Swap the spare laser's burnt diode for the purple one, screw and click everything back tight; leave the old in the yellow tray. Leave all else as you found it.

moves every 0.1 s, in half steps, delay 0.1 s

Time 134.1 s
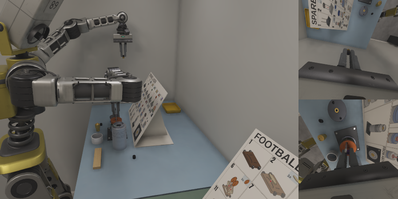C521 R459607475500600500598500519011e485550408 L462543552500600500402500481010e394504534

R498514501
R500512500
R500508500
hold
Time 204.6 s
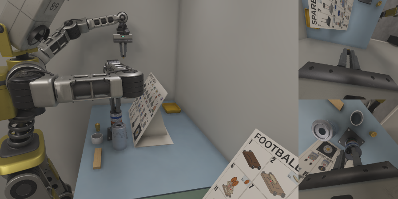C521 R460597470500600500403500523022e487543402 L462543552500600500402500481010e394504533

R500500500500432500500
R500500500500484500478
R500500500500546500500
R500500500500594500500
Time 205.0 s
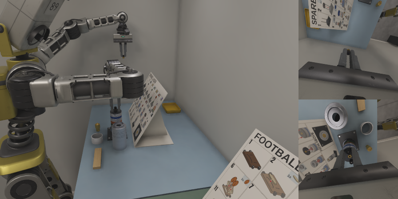C521 R460597469500600500401500484020e487543402 L462543552500600500402500481010e394504533

R500500500500614500500e500494500
R500500500500616500500
R502500499500618500500
R502500499500618500500
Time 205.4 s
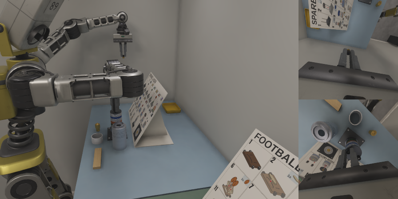C521 R460597470500600500425500567013e487542402 L461543552500600500402500481010e394504534

R502500499500618500500
R504500498500618500500e501492497
R504500498500618500500 Le502504499
R504500498500618500500
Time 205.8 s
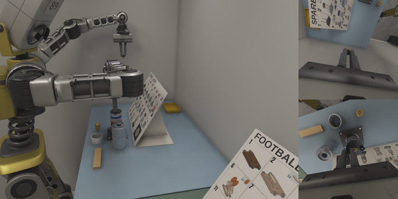C521 R460597470500600500493500600013e487542402 L461543552500600500402500481010e394504534

R503500496500618500500
R503500496498618501500
R503500496498618501500e501490497
R502500495497618499500
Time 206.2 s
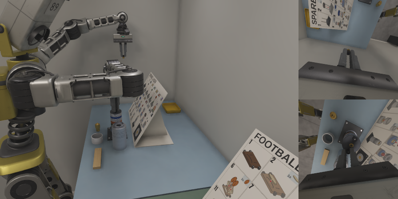C521 R460597470499600501580500560013e487542402 L462543552500600500402500481010e394504534

R502500495497618499500
R500500496498618501500
R500500496500618500500
R500500496498618501500
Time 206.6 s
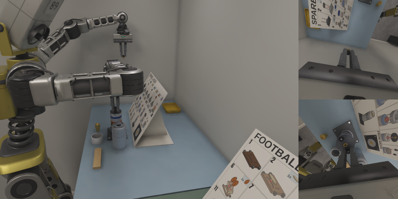C521 R460597470500600501599500486012e487541402 L462543552500600500402500481010e394504534

R500500496498618501500
R500500496498618501500
R500500496498618501500e498488501
R501500497498618501500
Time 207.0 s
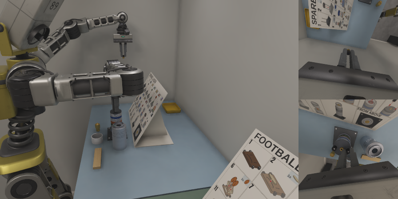C521 R461597470500600501552501415012e487541402 L462543552500600500402500481010e394504534

R501500497498618501500
R501500497498618501500
R501500497498618501500
R499500498498610501500
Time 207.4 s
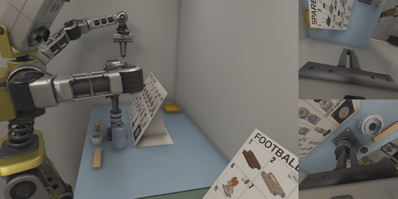C521 R461597470500600501456500410012e487539402 L462543552500600500402500481010e394505533

R499500498500568500500
R501500497500516500510
R501500497499456498500
R499500498499406498500
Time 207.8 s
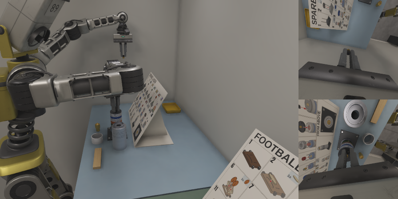C521 R461597469500600500428500431022e487539402 L462543552500600500402500481010e394505533

R498500501500384500500
R500500500500382500500
R500500500500384500500
R500500500500382500500
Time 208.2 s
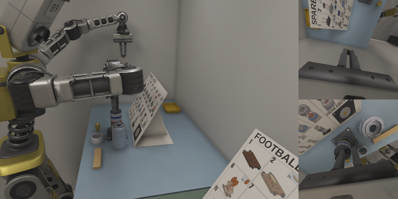C521 R461597469500600500493500400022e487540402 L462543552500600500402500481010e394505533

R500500500500382500500
R500500500500382500500
R500500500500382500500e499494503
R501500502500382500500
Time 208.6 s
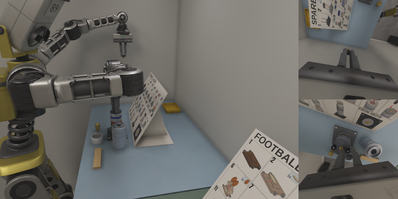C521 R460597469500600500580500440022e487541402 L462543552500600500402500481010e394505533

R501500502500382500500
R500502500500382500500
R500500500502384499500
R499500498500384500500
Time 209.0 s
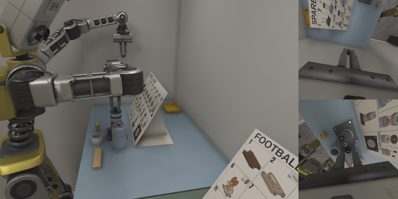C521 R461597470500600500597500524022e487541402 L462543552500600500402500481010e394504534

R500500500500382500500
R500500500500382500500
R500500500500382500500
R500500500500382500500
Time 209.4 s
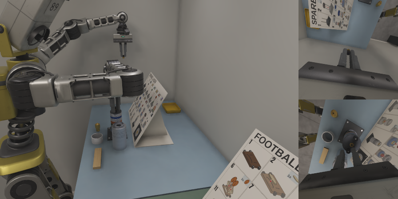C521 R461597469500600500543500590022e487542402 L462543552500600500402500481010e394504533

R500500500500382500500
R500500500500382500500
R500500500500382500500
R500500500500382500500e501494497
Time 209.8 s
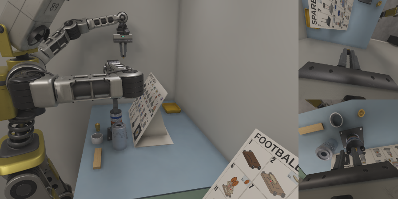C521 R460597470500600500457500590022e487543402 L462543552500600500402500481010e394504533

R500500500500384500500
R500498500499392498500
R500500500500432500500
R500500500500474500500
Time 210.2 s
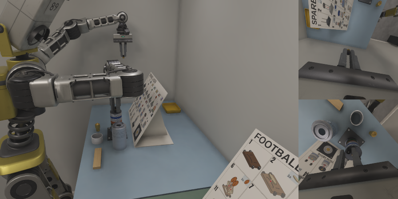C521 R460597469500600500407500537022e487542402 L462543552500600500402500481010e394504534

hold
hold
R500500500500550500478
R500500500500600500500
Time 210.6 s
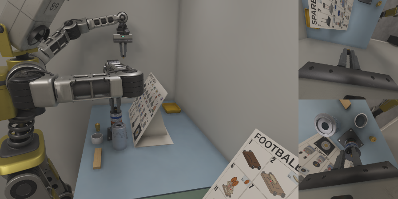C521 R460597469500600500405500530022e487542402 L462543552500600500402500481010e394504534

R500500500500616500500
R502500499500618500500
R502500499500618500500
R504500498500618500500
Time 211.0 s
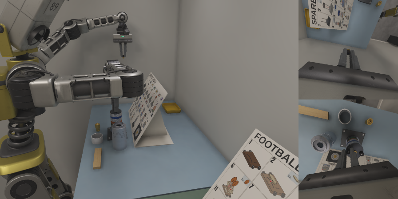C521 R460597470500600500461500592013e487543402 L461543552500600500402500481010e394504534

R504500498500618500500e501492497
R504500498500618500500
R503500496500618500500
R503500496500618500500
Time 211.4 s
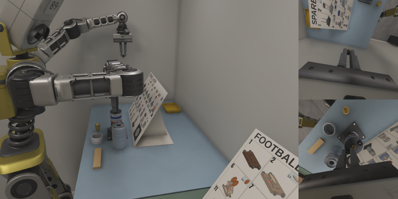C521 R460597470500600501547500588013e487542402 L461543552500600500402500481010e394504534

R503500496498618501500
R503500496498618501500
R502500495497618499500e501492497
R502500495497618499500
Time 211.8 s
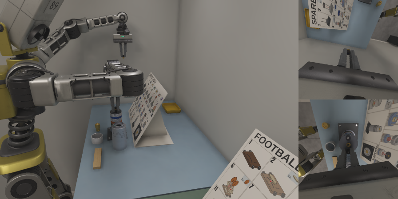C521 R460597470500600501598500520013e487541402 L462543552500600500402500481010e394504534

R502500495498618501500
R500500496498618501500
R500500496498618501500
R500500496498618501500
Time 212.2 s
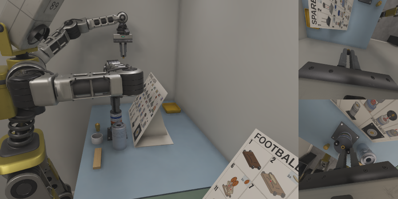C521 R461597470500600501577500437013e487541402 L462543552500600500402500481010e394504534

R500500496498620501500e501494497
R501500497500620500500
R502500499500620500500
R501500497498610501500
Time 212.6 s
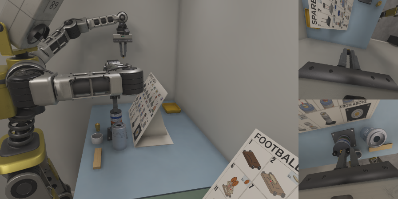C521 R460597470500600501500501400012e487540402 L462543552500600500402500481010e394503534

R501500497498570501500
hold
R501500497500506500500
hold
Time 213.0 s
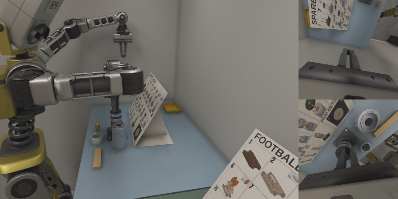C521 R460597470500600500460500409013e487540402 L462543552500600500402500481010e394504534

R501500497500502500511
hold
hold
hold
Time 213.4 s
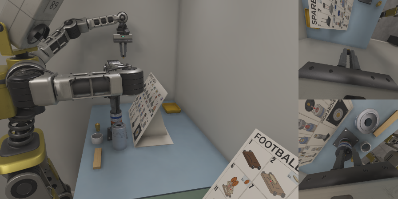C521 R461597469500600501458500409024e487540402 L462543552500600500402500481010e394503534

R499478498499490498500
R501458493500478500500
R507456478500466500500
R513468459500458500540
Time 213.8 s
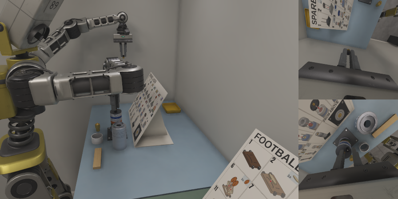C521 R461592468500600501469501405024e487537400 L462543552500600500402500481010e394503534

R521492437500446500540
R525514419498436501540
R525534419498434501523
R521544432500438500500
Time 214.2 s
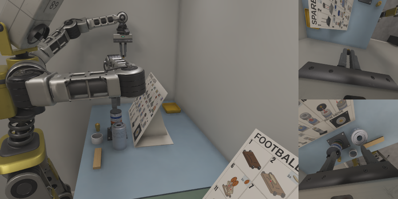C521 R465591454500600500511500401086e489540383 L462543552500600500402500481010e394504534

R513540459500456500500
R505530484500478500500
R501518497499492498500
hold
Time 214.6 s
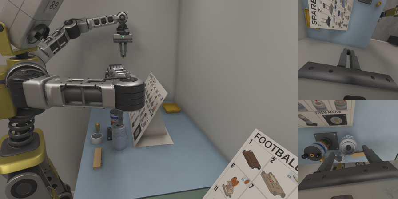C521 R468599446500600500537500407086e488543377 L462543552500600500402500481010e394504534

hold
hold
hold
R500514500
R500534500
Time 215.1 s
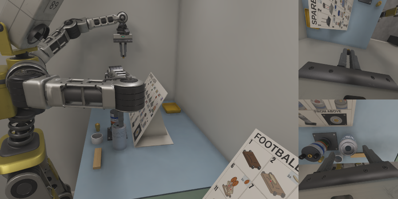C521 R468600446500600500538500407086e488544377 L462543552500600500402500481010e394503534

R500558500
R500574500
R500564500
R500542500
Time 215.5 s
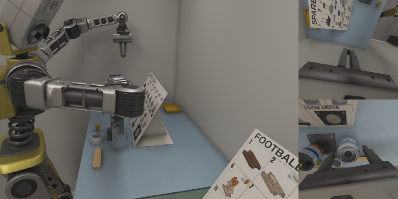C521 R468613446500600500538500407086e488551377 L462543552500600500402500481010e394503534

R500520500
hold
hold
hold
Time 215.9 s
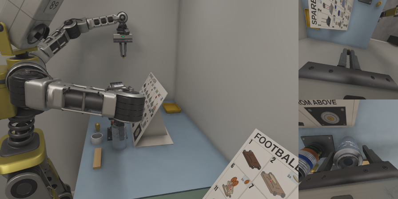C521 R468617446500600500538500407086e488552378 L462543552500600500402500481010e394503534

R500498500500500500460
R500500500500500500460
R500500500500500500460
R500500500500500500490
